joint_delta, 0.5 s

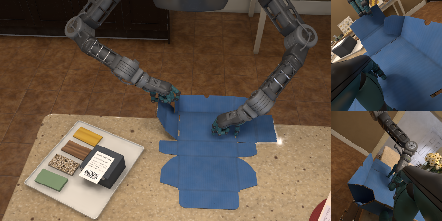R joints 34 45 -49 109 87 -56 -45, 451 -70 108, 3 24 -97, 11 96 24, 30, tips 16 15 107, 16 78 107, 6 43 75, -10 40 66. L joints 44 42 -60 84 92 -63 -64, 520 164 17, 0 -1 -100, -3 100 -1, 50, tips 16 -2 124, 15 -90 126, 6 -44 74, -10 -41 66. Torso joints 484. Base. Camera 1453 26 1150, -67 -7 -74, -8 100 -2

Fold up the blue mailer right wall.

R664281347406319328671499t500501500i499500500m500500500r500500500 L496498496495496505496496t495496501i500499500m500500500r500500499 B500500500
